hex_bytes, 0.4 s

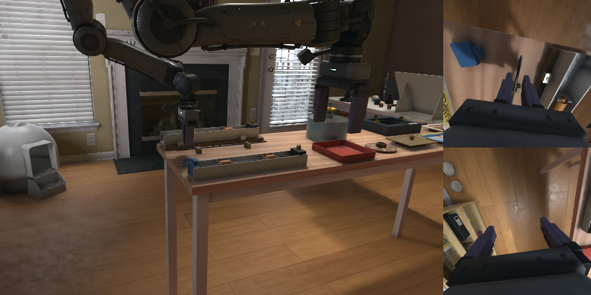R 248 147 670, 0 100 0, -40 0 92, 94. L -115 345 1157, 0 100 0, -40 0 92, 22. Base. Camera 399, 1 30 95, 100 -3 0

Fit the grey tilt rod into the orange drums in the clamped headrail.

800800800800800800000803808954800800800C37800800800
